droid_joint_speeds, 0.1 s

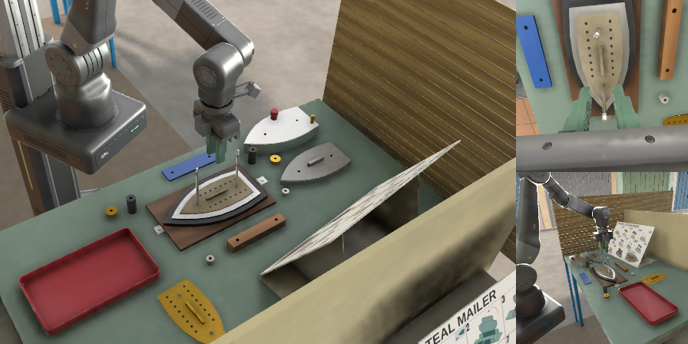R joints 3 29 86 0 64 -69, 527 -92 166, 0 1 -100, 91 -41 0, 24. Torso joints 460. Base. Camera 1009 -903 1036, -30 65 -70, 87 48 7

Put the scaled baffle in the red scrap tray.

[0.00, 0.24, 0.19, 0.00, -0.43, 0.00, 0.78, 0.000, 0.000, 0.000, 0.00]
